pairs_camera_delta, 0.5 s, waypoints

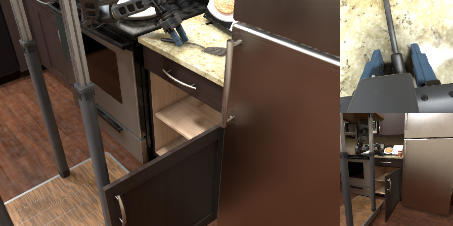R 57 -334 1665, 51 82 25, -49 52 -70, 46. Camera 1518, -3 -81 -59

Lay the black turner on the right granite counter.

position x=+0 y=-7 z=-5 rotation rx=+0.1 ry=+0.0 rz=+0.0 grip=+6
